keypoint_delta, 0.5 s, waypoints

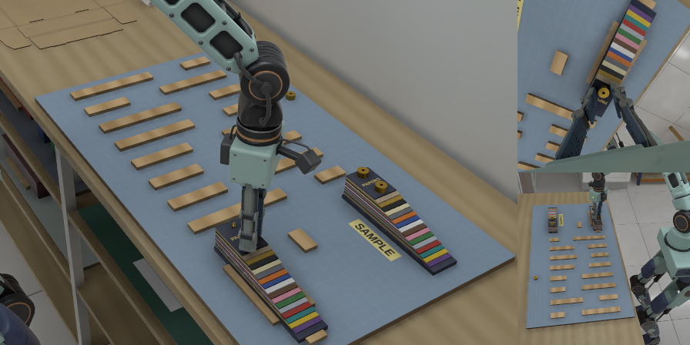R 33 805 925, -1 100 0, -23 0 -97, 28. Base. Camera 894, 3 60 80, 100 -5 0

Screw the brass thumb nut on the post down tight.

R500500501497499489504500512 B500500500
